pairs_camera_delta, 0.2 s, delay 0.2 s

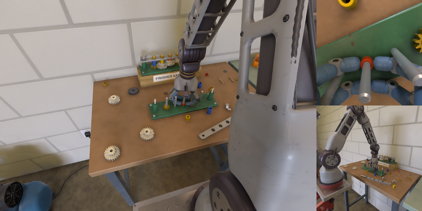R 111 -16 678, 0 68 74, -99 -8 8, 16, tips 19 -19 130, 18 13 130, -18 10 129, -18 -9 129. Base. Head -15 48. Camera 497, 0 -68 -74

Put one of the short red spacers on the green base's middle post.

position x=+0 y=-21 z=-23 grip=+19 thumb thumb_x=+0 thumb_y=-7 thumb_z=+1 index index_x=+0 index_y=+11 index_z=+1 middle middle_x=+0 middle_y=+11 middle_z=+1 ring ring_x=+0 ring_y=-12 ring_z=+1 | base forward=+0 left=+0 turn_left=+0.0
